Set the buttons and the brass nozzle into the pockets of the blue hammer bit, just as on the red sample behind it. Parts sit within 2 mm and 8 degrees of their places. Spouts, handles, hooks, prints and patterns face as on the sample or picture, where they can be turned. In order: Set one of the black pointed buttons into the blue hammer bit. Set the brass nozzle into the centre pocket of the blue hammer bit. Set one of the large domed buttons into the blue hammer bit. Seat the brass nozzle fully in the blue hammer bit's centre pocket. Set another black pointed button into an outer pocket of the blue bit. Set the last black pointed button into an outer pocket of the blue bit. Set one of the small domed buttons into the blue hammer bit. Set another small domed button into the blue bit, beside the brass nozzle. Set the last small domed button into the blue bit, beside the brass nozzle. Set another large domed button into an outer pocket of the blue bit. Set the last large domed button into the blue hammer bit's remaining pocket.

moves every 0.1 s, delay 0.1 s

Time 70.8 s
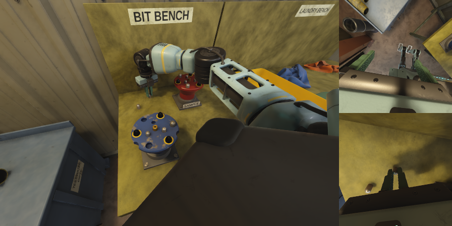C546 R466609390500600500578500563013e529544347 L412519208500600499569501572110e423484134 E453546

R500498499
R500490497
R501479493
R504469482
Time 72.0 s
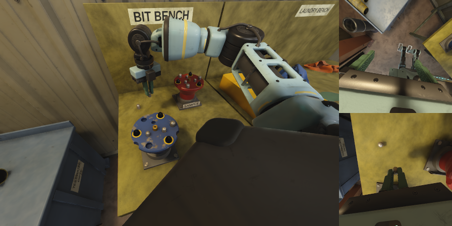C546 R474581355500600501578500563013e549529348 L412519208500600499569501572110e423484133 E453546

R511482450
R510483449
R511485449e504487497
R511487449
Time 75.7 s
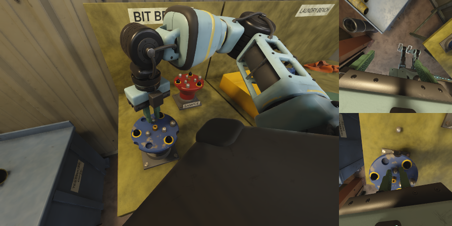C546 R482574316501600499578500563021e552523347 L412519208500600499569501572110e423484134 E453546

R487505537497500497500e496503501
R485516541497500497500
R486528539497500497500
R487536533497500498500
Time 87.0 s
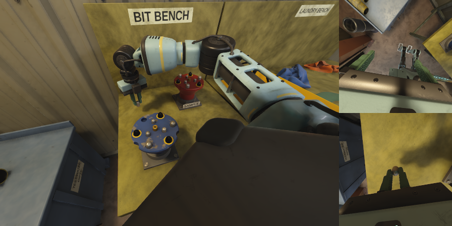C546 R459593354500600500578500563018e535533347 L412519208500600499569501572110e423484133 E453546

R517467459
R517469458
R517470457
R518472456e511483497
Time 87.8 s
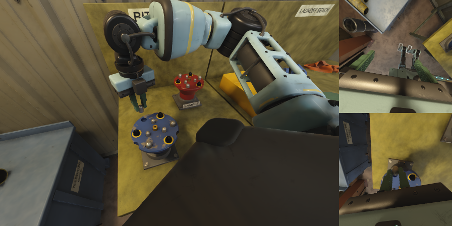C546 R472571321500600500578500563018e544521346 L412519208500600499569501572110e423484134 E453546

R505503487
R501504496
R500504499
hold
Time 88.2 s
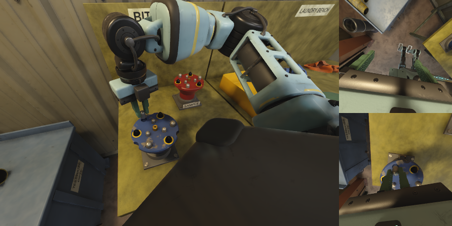C546 R474572316500600500578500563018e544521346 L412519208500600499569501572110e423484133 E453546

R500501500
hold
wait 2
R500504500
R500508500
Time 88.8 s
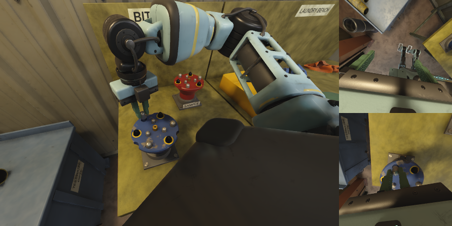C546 R474573316500600500578500563018e544521346 L412519208500600499569501572110e423484133 E453546

R500509501e500500500
R500509501
R500510500
R501515501
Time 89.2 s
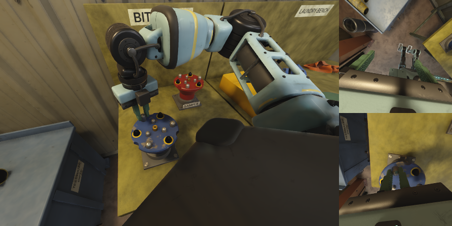C546 R474577316500600500578500563018e544523347 L412519208500600499569501572110e423484134 E453546

R501515501
R502516501
R502514501
R502513501
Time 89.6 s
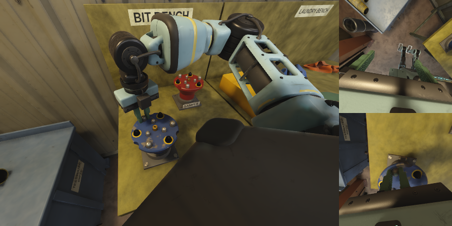C546 R474579316500600500578500563018e544524347 L412520208500600499569501572110e423484134 E453546

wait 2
R501507501
R500502500500500500510
R500501500500500500508
hold
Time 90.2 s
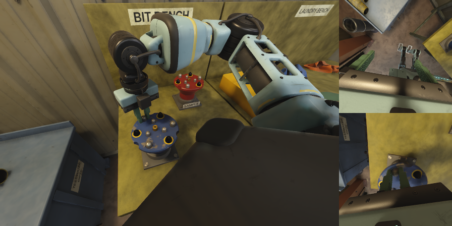C546 R474579316500600500578500563026e544524347 L412519208500600499569501572110e423484133 E453546

hold
R500499500
R501491500
R503481502500500500534
R511474509
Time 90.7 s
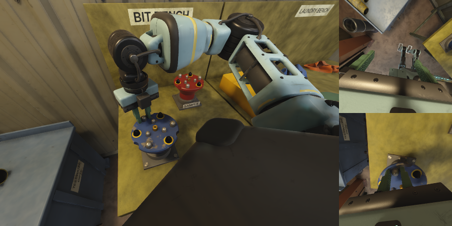C546 R474576316500600500578500563026e545522346 L412519208500600499569501572110e423484133 E453546

R521472517e526492498
R529473523e535495498
R532475525e537501498
R531479525e534503497
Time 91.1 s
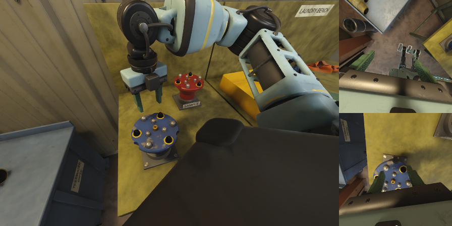C546 R484565324499600500578500563060e559521345 L412519208500600499569501572110e423484134 E453546

R528483522
R520488516
R513493510
R506497505
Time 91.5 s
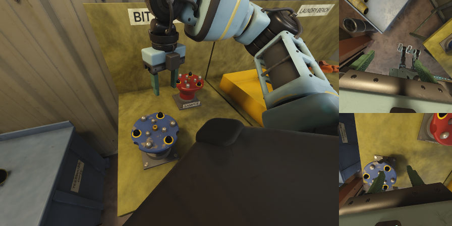C546 R494558331499600500578501563060e567522344 L412519208500600499569501572110e423484133 E453546

hold
hold
R500501500
hold
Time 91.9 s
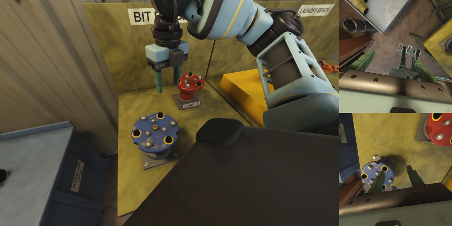C546 R495557333500600500578500563060e568522344 L412519208500600499569501572110e423484133 E453546

hold
hold
hold
hold
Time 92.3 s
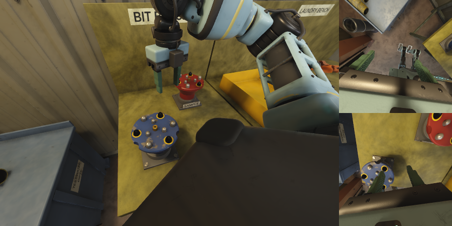C546 R495558333500600500578500563060e568522344 L412519208500600499569501572110e423484133 E453546

hold
hold
hold
hold
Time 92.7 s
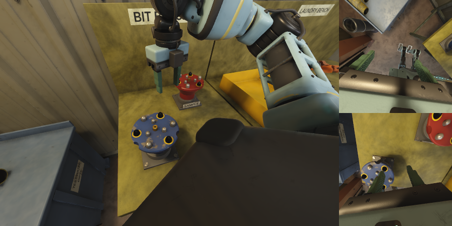C546 R495558333500600500578500563060e568522344 L412519208500600499569501572110e423484134 E453546

done
